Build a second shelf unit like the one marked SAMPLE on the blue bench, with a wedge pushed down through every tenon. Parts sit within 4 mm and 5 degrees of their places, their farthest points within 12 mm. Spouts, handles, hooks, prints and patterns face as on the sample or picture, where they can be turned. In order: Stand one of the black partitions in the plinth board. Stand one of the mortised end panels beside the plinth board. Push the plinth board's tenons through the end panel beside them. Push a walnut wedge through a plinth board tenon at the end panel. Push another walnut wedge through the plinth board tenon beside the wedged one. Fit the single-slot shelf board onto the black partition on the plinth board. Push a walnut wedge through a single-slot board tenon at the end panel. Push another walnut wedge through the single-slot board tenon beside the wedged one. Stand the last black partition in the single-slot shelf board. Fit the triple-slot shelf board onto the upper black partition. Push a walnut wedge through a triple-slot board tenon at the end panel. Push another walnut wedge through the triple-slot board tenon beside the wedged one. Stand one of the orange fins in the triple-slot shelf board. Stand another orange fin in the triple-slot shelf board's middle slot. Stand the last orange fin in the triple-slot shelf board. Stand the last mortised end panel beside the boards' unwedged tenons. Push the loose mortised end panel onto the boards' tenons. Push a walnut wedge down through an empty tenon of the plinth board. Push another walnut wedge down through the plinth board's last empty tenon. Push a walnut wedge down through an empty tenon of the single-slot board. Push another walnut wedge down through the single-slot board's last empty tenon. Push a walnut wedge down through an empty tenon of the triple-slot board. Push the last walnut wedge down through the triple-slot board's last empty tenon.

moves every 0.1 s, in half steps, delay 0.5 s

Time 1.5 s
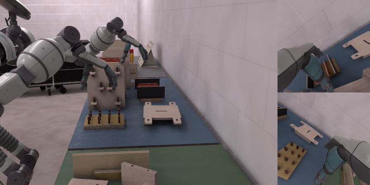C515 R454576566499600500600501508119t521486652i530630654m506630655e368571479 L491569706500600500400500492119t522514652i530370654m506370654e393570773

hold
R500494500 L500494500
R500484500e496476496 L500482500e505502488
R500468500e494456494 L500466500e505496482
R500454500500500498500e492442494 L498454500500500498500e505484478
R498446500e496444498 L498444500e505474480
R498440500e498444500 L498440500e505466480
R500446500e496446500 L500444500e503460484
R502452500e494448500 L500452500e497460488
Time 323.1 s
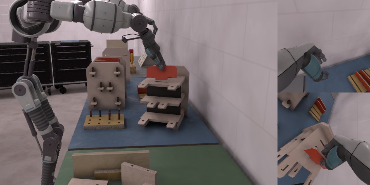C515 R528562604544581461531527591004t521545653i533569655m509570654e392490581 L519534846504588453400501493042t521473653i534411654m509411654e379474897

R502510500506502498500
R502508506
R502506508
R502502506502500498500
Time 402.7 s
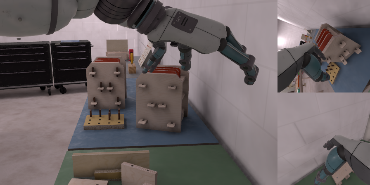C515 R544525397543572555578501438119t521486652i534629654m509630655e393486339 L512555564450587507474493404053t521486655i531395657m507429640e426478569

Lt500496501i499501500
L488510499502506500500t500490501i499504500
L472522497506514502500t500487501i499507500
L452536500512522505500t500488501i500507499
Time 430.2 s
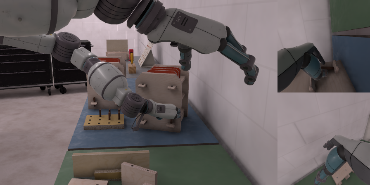C515 R544525397543572555578501438119t521486652i534629654m509630655e393486339 L540615573534544583406515531009t521464653i523422654m509446591e414534591

L500500500500494500500t500498501i500503501m500500501
L500498502500494500500t500496500i501506500
L498498502500494500500t500494500i501507500
L498500500500494500500t500494500i501506500
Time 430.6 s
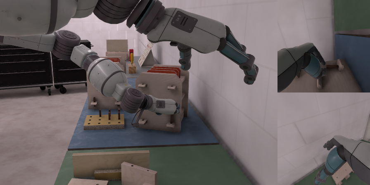C515 R544525397543572555578501438119t521486652i534629654m509630655e393486339 L539609572530545584405515527003t521459653i524426654m509446592e415531592

L498500500502494500500t500495500i501505500
L500498500502494500500t500498499
L500498500500494500500t500492497i501510497m500500498
L498500502500494500500t500495499i500505499m500501496
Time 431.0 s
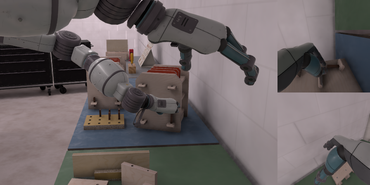C515 R544525397543572555578501438119t521486652i534629654m509630655e393486339 L539608572526545585404515522000t521456653i524429655m509446593e415531590

L496500502500494500500t500495499i500503499e506496492
L496500502t500496499i500502499m500500496
L498498502500498500500t500497499i501500500m500499499
Li500499500m500499501
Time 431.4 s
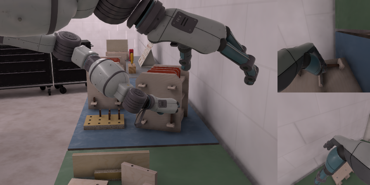C515 R544525397543572555578501437119t521486652i534629654m509630655e393486339 L538608572523544587403515518000t521452653i525435655m509446593e416532588

Lm500499503
Lt500497499m500500503
hold
hold
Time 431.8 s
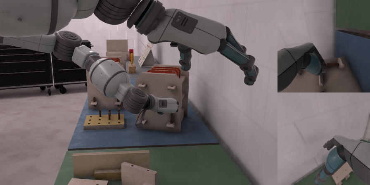C515 R544525397543572555578501437119t521486652i534629654m509630655e393486339 L538608573520544587402515515000t521452654i525437655m509446588e417532587

hold
hold
hold
hold
Lt500497499i500498500
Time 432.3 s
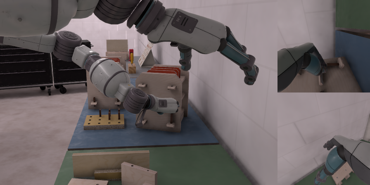C515 R544525397543572555578501438119t521486652i534629654m509630655e393486339 L537608573520544587402515515000t521453653i526437655m509446591e417532587

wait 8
Li500497501
Lt500498499
Li500498500
Lt500494498i501504498m500500498
L502500500t501488496i502510496m500500496
L504498500t500494498i500502499
L504498500t500498499i500497500m500500496
L504500500
L504504500m500500499
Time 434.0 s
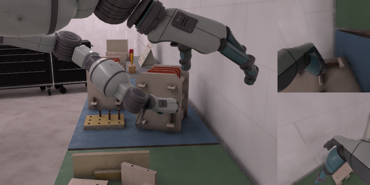C515 R544525397543572555578501438119t521486652i534629654m509630655e393486339 L537608573520544587402515515000t521452653i526435655m509446591e417532587

L502506502m500500501
L502506502t500496499m500500501
L500508504
L498510506m500500499
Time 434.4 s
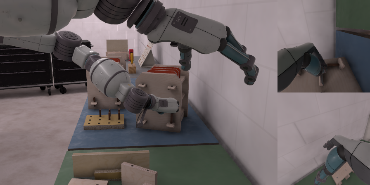C515 R544525397543572555578501438119t521486652i534629654m509630655e393486339 L538608573520544587402515515000t521453653i526438654m509446586e417532587

L498514508
L497520510t500497499
L499524510
L499530510m500500501
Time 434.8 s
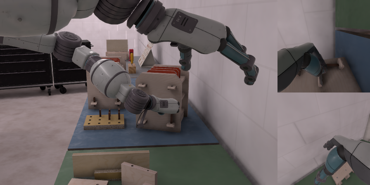C515 R544525397543572555578501438119t521486652i534629654m509630655e393486339 L539609573520544587402515515000t520453653i527438654m509446587e417532586

L499532510
L500534508
Li502502499m500500499
Lt501497499
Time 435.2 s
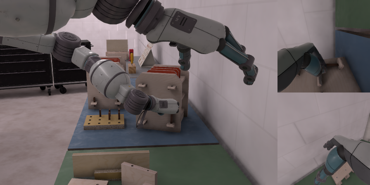C515 R543525397543572555578501437119t521486652i534629654m509630655e393486339 L538609574520544588402516515000t520452653i526436655m509446586e417533586

Li501502499
hold
hold
L499524510
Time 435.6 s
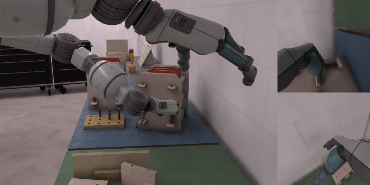C515 R543526397543572555578501437119t521486652i534629654m509630655e393486339 L538611574520544588402516515000t520452652i525435655m509446587e417534585

L497526510
L497530510
L497536510t500497499
L498542508i501500499
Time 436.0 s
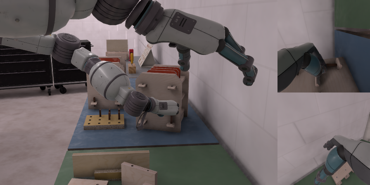C515 R543525397543572555578501437119t521486652i534629654m509630655e393486339 L538611574520544588402516515000t520452652i526437655m509446586e417535585

L500544508
L500544508t501497499
L500548508
hold
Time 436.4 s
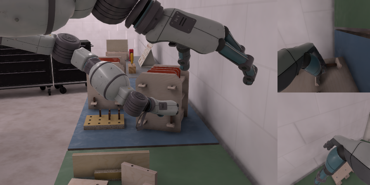C515 R543525397543572555578501438119t521486652i534629654m509630655e393486339 L538611574520544588402516515000t520453652i526437655m509446586e417535586

Lt501498499
L503532512
hold
hold
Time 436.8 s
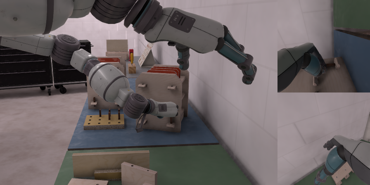C515 R542525397543572555578501438119t521486652i534629654m509630655e393486339 L537613573521543588403517515000t520453652i525437655m509446586e416536585

hold
L500526506
L500528506
L500532506
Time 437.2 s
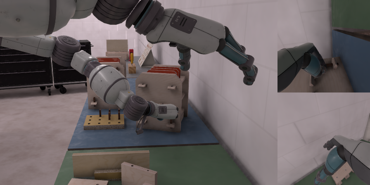C515 R543525397543572555578501438119t521486652i534629654m509630655e393486339 L538616574520544588402516515000t520453652i526437655m509446586e416537584

L500534506
hold
L500534506
hold
hold
